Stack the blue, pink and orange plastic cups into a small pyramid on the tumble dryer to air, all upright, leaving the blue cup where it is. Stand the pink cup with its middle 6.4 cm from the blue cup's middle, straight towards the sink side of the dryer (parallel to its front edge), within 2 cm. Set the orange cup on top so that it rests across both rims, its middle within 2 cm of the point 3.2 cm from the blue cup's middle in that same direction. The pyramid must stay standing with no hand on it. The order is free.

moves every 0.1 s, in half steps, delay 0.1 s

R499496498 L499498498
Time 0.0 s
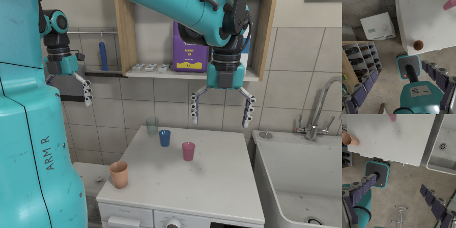C525 R534564375500600500598500482116e471479291 L417566416500600500598500482116e383480317

R498504510503496500500
R495518529506492501500
R492536557511484501500 L497496497
R489552583517478502500
R490566603521474504500
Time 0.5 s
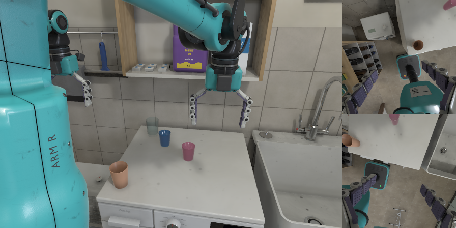C525 R533569382499600504599501489116e473480295 L417566416500600500598500482116e383481317

R488572612524470504497
R489574617527470504500
R487574618527468504492
R487574621527468504500
R487576621527468504495
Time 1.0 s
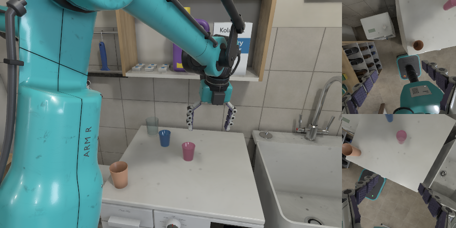C525 R531584405494598519599505510108e482484309 L417566416500600500598500482116e383480317

R487576621527468504500
R487576621527468504500 L499498498
R486578617527468504500
R486582614527470504500
R483586606527470504500
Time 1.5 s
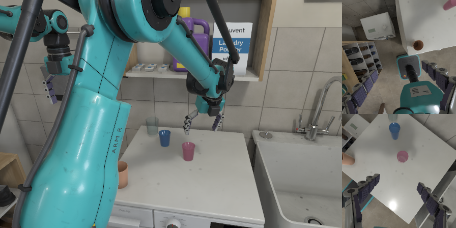C525 R528600428485593533595504532103e491495327 L417566416500600500598500482116e383480317

R479590596525470503500
R477586577522474502500
R479576557520478502500
R485554535514484502500
R490530516
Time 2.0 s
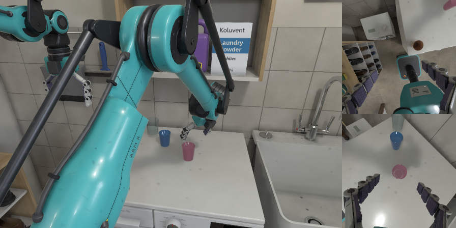C525 R525617444476587543588500548103e497507340 L417566416500600500598500482116e383480317

hold
hold
hold
hold
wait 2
R499494498
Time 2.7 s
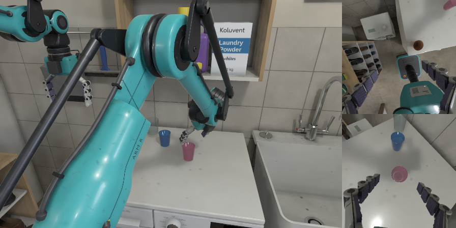C525 R524619444475587543587500550103e497509341 L417566416500600500598500482116e383480317

R497492497
hold
hold
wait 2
R493514508
R488534517
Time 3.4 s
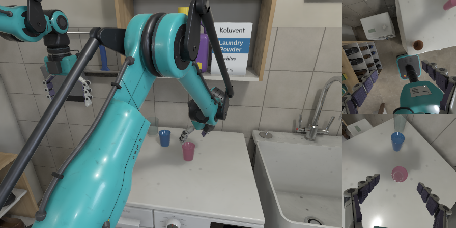C525 R524618444475587543587500550103e497509341 L417566416500600500598500482116e383480317

R483560529
R479576537
R480574536
R483560529
R488536517
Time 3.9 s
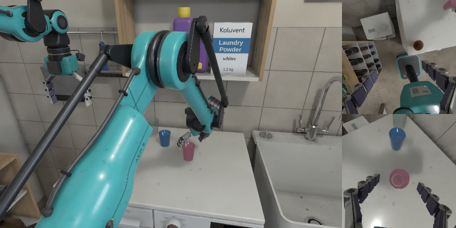C525 R521631450475587543587500550103e499519348 L417566416500600500598500482116e383480317

hold
hold
R497498500500500500460
R497496500500500500460
R499496498500500500460
hold
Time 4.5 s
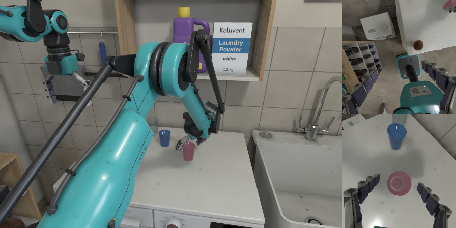C525 R520634452475587543587500550103e499521350 L417566416500600500598500482116e383480317

hold
hold
R499496498500500500460
R497496500500500500480
hold
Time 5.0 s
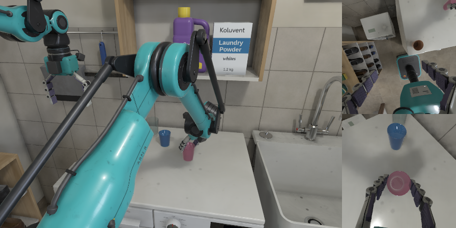C525 R520634452475587543587500550059e499520350 L417566416500600500598500482116e383480317

hold
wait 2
R497478500500496500500
R495458507500490500500
R487442526500482500500
R477438552502474499500
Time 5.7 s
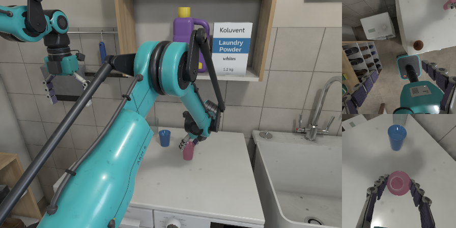C525 R520631453474587542585500552059e498519349 L417566416500600500598500482116e383480317

R467450580503470500500
R461468598503466500500
R459490605501468502500
R459506599501468502500
R467520577503474500500
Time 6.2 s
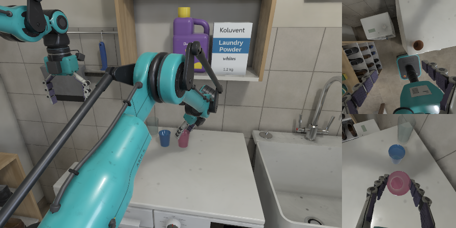C525 R514625469465587536573501569059e497533358 L417566416500600500598500482116e383480317

R474528554503480500500
R485522530
hold
hold
hold
